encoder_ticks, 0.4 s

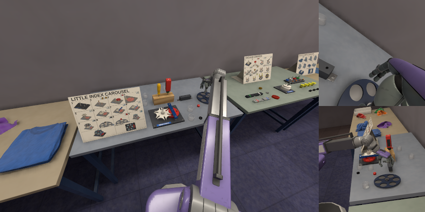R joints 25 101 274 16 -68 -27, 832 -300 106, 0 0 -100, 100 0 0, 61, tips 15 9 122, 24 85 123, 6 84 123, -9 31 78, -19 32 71. Torso joints 507. Base. Camera 40 164 644, 74 -6 -67, -8 -100 0
2335,3202,274,2231,1278,1740,61,15,9,122,24,85,123,6,84,123,-9,31,78,-19,32,71,507,0,0,2048

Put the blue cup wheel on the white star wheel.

2383,3159,295,2265,1302,1676,51,15,14,122,23,79,123,6,79,123,-9,31,78,-18,32,71,507,0,0,2048
